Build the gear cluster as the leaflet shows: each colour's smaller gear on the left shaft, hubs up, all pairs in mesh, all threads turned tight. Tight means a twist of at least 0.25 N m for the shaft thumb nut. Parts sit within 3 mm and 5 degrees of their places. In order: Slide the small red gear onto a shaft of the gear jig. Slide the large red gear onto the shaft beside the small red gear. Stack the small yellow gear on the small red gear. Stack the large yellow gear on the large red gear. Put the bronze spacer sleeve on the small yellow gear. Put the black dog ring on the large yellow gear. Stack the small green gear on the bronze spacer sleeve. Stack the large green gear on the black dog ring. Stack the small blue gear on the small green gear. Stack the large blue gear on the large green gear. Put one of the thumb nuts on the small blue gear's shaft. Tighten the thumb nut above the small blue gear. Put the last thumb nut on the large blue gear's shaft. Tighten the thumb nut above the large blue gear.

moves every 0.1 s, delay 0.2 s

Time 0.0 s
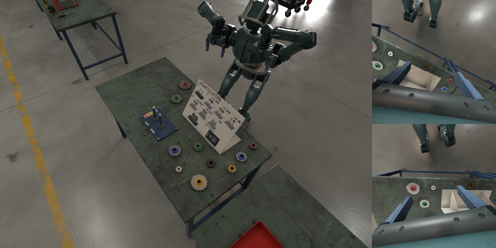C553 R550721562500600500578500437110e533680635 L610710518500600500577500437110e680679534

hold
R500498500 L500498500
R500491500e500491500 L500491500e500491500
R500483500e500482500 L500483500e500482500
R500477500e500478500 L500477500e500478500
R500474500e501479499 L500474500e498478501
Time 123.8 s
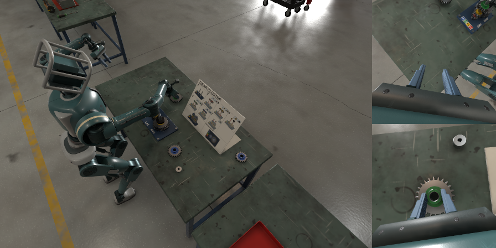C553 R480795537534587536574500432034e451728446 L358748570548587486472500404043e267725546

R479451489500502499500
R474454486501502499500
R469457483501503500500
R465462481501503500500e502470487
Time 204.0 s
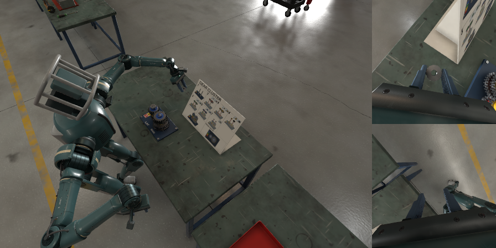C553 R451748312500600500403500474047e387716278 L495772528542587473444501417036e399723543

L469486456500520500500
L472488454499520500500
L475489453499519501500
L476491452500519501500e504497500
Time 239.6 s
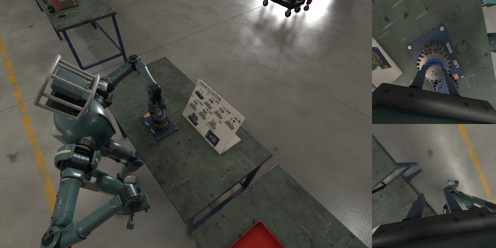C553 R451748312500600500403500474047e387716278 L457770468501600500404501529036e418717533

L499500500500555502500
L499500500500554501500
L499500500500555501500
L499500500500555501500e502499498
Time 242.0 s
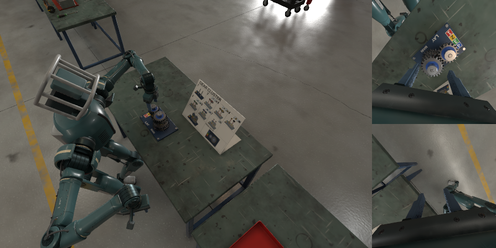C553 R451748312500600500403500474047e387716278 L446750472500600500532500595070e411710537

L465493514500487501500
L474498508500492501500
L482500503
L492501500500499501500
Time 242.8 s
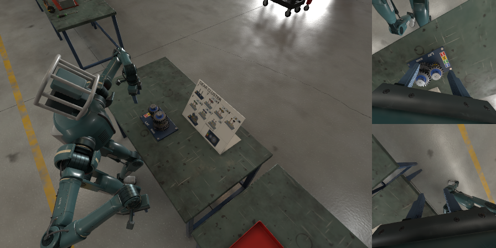C553 R451748312500600500403500474047e387716278 L424743479500600500505500600070e394710544

hold
hold
hold
hold
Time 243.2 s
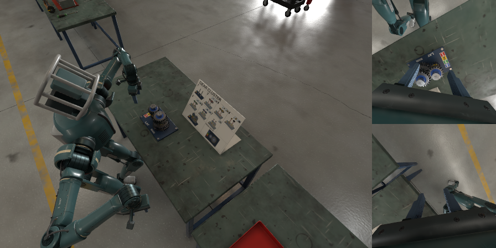C553 R451748312500600500403500474047e387716278 L424743479500600500505500600070e394710544

hold
hold
hold
hold
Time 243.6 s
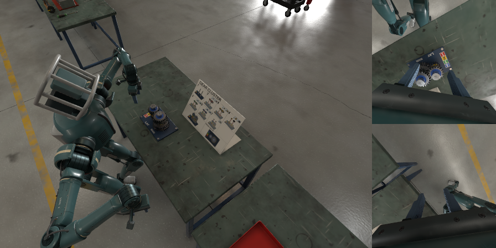C553 R451748312500600500403500474047e387716278 L424743479500600500505500600070e394710544

done
